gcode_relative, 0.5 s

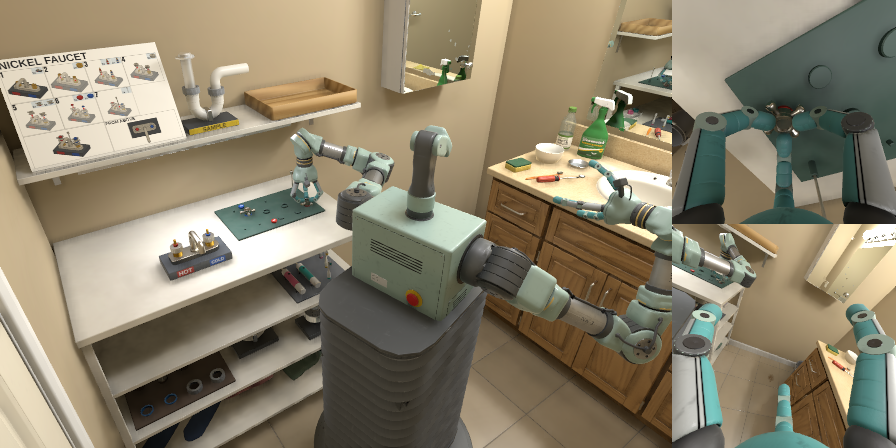R 398 -250 293, 29 95 -9, 95 -30 -4, 142, tips 0 -82 147, 71 41 147, -71 41 147. L 236 608 28, 0 0 -100, -98 19 0, 19, tips 0 19 132, 17 -9 133, -13 -7 132. Base. Camera -793 -466 861, 63 56 -54, 66 -75 -1

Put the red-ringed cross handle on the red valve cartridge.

T1 G91 G1 X0.1 Y0.5 Z0.1
T2 G91 G1 X-33.0 Y3.7 Z28.1 A6.0 B-2.9 C7.5 S3.7
T2 M100 (index) -1.7 1.3 -1.8
T2 M100 (middle) 2.6 1.3 -1.8
